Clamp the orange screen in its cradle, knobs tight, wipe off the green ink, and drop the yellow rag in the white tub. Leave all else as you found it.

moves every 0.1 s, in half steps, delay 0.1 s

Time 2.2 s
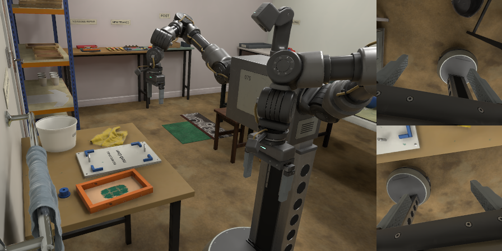C522 R466615604500600500445500584110e494529656 L555609412500600500445500583110e614526403

hold
R500498500
R500494500
R500488500e500488500 L500502500e498494496
R500482500e498480500 Le497490494
R500476500e498474500 Le495488491
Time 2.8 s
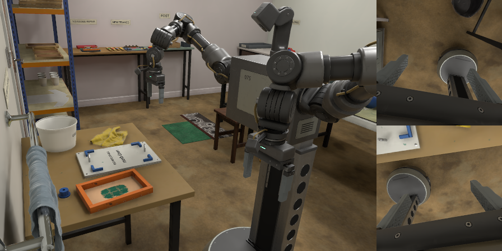C522 R466614604500600500445500584110e494528656 L554609412500600500445500583110e614526402

R502472500e500472500 Le495488491
R500466500e500468500 Le493484491
R500464500e500464500 Le493482491
R500460500e500460500 Le493482489
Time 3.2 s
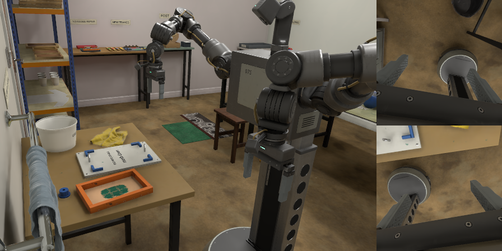C522 R466608604500600500445500583110e494523656 L554609412500600500445500584110e613523401

R500458500e500458500 Le491482489
R500454500e500456500 Le491480491
R500454500e500456500 Le491480491
R500456500e500456500 Le491480491
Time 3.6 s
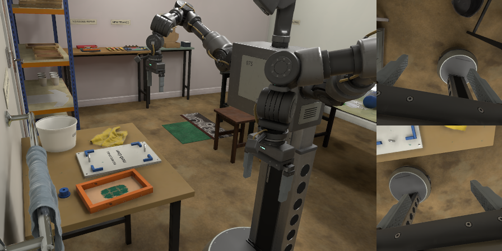C522 R465599604500600500445500583110e494514656 L554609412500600500445500583110e611519399

R500456500e500456500 Le491480491
R502458500e500456500 Le489480493
R502460500e498458500 Le489480493
R500464500e498462500 Le491482493
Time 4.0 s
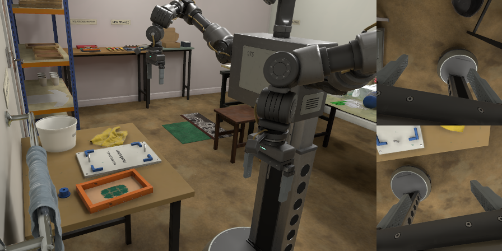C522 R466590604500600500445500583110e494505656 L555609412500600500445500583110e609515397

R500470500e498468500 L500498500e492486495
R500474500e500474500 Le494488495
R500478500e500478500 Le496490498
R500484500e500484500
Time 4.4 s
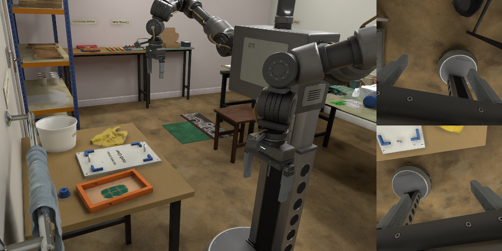C522 R466584604500600500445500583110e494498656 L554609412500600500445500583110e607512396

R500490500 L500498500
hold
hold
B500500499
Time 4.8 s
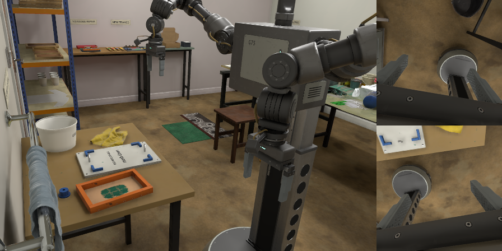C522 R466581604500600500445500583110e494496656 L555609412500600500445500583110e606511396

B501500493
B503500484
B505500475
R498502504 B506500467
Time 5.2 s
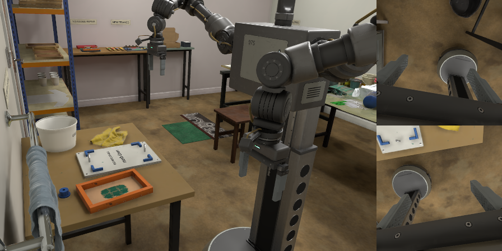C522 R467581608500600500448500585110e496496658 L550609413500600500448500585110e603511395

L496500502 B508500458
B509500450
R502500502 B511499444
B512499437
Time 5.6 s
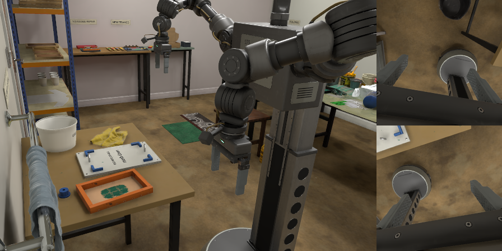C522 R473581624500600500460500591110e507496669 L528609419500600500460500591110e581511394

L498498502 B512499433
B513499427
B515499424
B515499423
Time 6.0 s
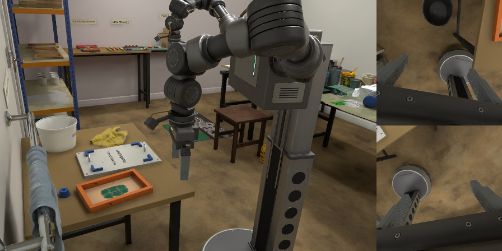C522 R487581647500600500480500598110e529496683 L497609435500600500480500598110e544511399

B515499421
B515499419
B515499419
B515499421
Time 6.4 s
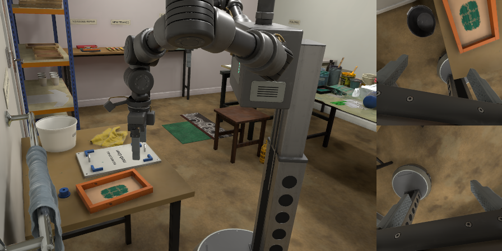C522 R508581668500600500505500600110e558496693 L466609460500600500505500600110e504511414

B514499425
B513499429
B513499432
B512499438
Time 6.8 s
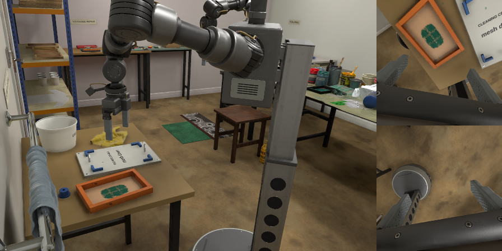C522 R532582683500600500527500596110e587496696 L444609490500600500527500596110e469511438

B510499444
B509499451
L502500498 B508499459
R500498498 B506499467
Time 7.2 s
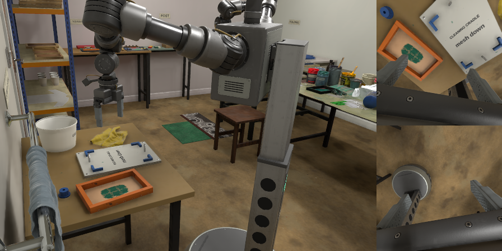C522 R551582691500600500543500590110e609496694 L433608515500600500543500590110e448511460

R498498498 L500500496 B504499476
R498498498 L500500496 B503499485
R498498498 L501500494
hold
